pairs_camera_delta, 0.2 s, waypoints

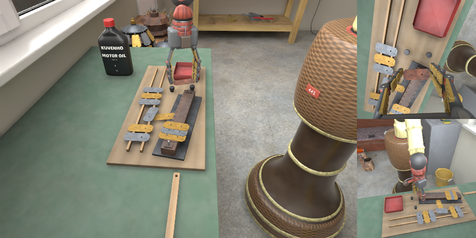R 17 -154 805, 2 78 62, 97 -17 18, 79. Camera 504, -2 -76 -65

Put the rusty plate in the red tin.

position x=+6 y=-36 z=+43 rotation rx=+0.8 ry=-6.5 rz=-5.7 grip=-4
